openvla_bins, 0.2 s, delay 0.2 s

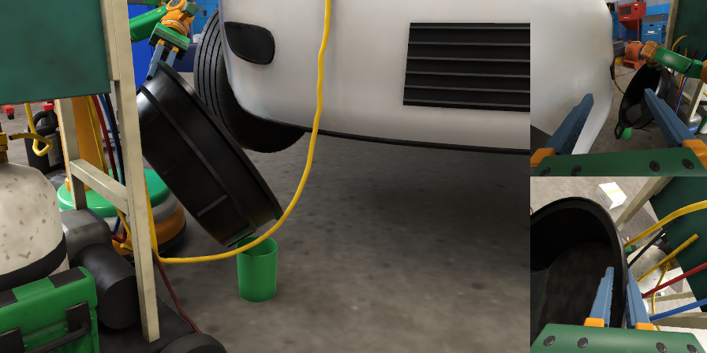R -229 -209 962, -11 81 -57, -85 -38 -37, 14. L -227 -492 1366, 47 47 -75, -88 16 -45, 80. Camera 720, 0 -94 -34

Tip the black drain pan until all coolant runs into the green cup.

128 127 129 127 129 130 0 128 128 128 128 128 128 255
